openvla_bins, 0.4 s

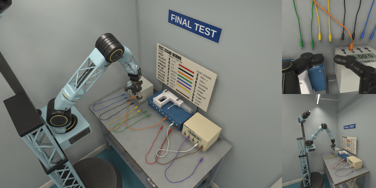R -42 17 1644, 2 64 76, -54 -63 55, 20, tips 0 -23 158, 30 124 157, 0 21 160, -30 125 157. Camera 1326, -4 -72 -69

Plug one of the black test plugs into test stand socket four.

86 124 176 131 132 136 34 128 128 128 128 128 128 128 128 128 128 128 128
